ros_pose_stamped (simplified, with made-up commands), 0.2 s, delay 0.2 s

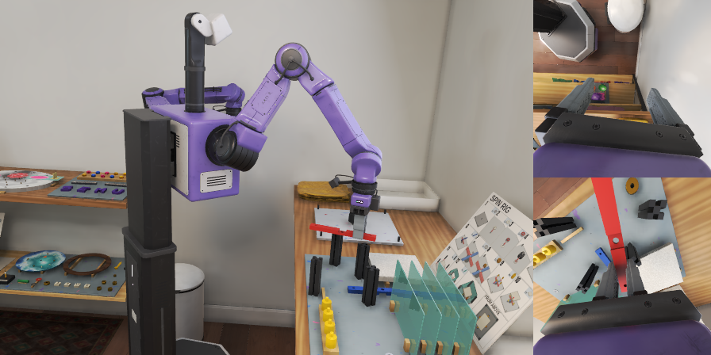R 329 -498 155, 0 -1 -100, 82 57 -1, 19. L 388 352 232, 0 0 -100, 71 71 0, 94. Base. Camera -562 -1345 666, 53 80 -29, 84 -54 5
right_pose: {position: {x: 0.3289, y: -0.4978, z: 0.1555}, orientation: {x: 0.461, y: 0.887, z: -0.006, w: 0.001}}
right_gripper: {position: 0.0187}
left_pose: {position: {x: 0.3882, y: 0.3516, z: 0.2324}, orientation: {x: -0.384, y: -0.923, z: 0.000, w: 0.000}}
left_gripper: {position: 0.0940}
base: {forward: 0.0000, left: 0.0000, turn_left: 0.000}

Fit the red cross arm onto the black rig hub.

right_pose: {position: {x: 0.3964, y: -0.4284, z: 0.1554}, orientation: {x: 0.281, y: 0.960, z: -0.001, w: 0.000}}
right_gripper: {position: 0.0000}
left_pose: {position: {x: 0.3880, y: 0.3516, z: 0.2324}, orientation: {x: -0.384, y: -0.923, z: 0.000, w: 0.000}}
